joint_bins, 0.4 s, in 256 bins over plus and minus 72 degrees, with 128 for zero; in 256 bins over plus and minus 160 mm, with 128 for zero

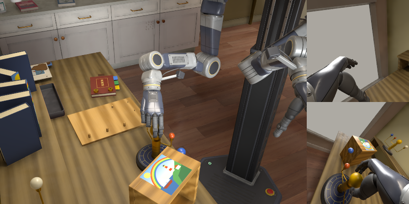R joints -9 13 26 94 30 -80 -54, 497 -185 155, 9 7 -99, 78 61 12, 49, tips 15 14 124, 24 78 125, 6 79 125, -10 40 65, -22 39 59. L joints -51 50 60 108 -48 -64 24, 582 242 389, 52 -5 -85, -58 -76 -31, 96, tips 15 12 123, 21 -106 124, 4 -106 125, -13 -107 122, -28 -104 102. Torso joints 683. Base. Camera 1170 270 847, -67 -47 -58, -58 82 1

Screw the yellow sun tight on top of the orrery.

149 162 114 82 134 80 59 110 128 130 128 128 124 128 128 124 128 128 128 129 128 128 128 128 128 128 128 128 128 128 255 128 128 128 128 128 128 128 128 128 128 128 128 128 128 128 128 128 128 128
